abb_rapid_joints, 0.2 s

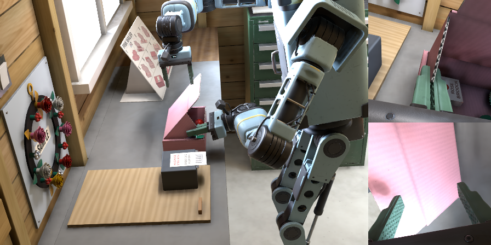R joints 98 14 -92 88 93 -90 -15, 437 -14 229, -8 0 -100, 100 -2 -8, 76. L joints 42 35 -91 118 -43 -84 97, 403 119 97, 97 -1 -25, 0 -100 2, 2. Torso joints 512. Base. Camera 297 1536 920, 8 -87 -48, -100 -4 -8
T_ROB_R: MoveAbsJ [97.7,13.5,-91.6,87.7,93.2,-89.5,-14.8], vmax, fine, tool0;
T_ROB_R: g_MoveTo 76.1;
T_ROB_L: MoveAbsJ [42.2,35.3,-91.2,117.5,-43.0,-84.5,97.1], vmax, fine, tool0;
T_ROB_L: g_MoveTo 2.0;
Set_torso [512.1];
Set_base [0.0,0.0,0.0];

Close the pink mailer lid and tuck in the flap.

T_ROB_R: MoveAbsJ [97.5,13.3,-91.6,87.2,93.1,-89.3,-15.0], vmax, fine, tool0;
T_ROB_L: MoveAbsJ [42.1,35.5,-91.3,117.4,-43.6,-84.2,97.9], vmax, fine, tool0;
T_ROB_L: g_MoveTo 0.0;
Set_base [0.0,0.1,0.0];
